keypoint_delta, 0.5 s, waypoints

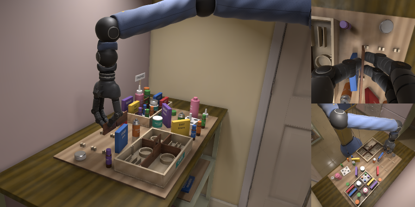R -173 411 904, -1 100 0, -92 -1 40, 0, tips 0 -12 175, 15 9 177, -15 9 178. Base. Camera 568, 2 34 94, 100 -5 0

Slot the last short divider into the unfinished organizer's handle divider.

R554477481504501504500501491t500533480i500474486m500470484 B500500500
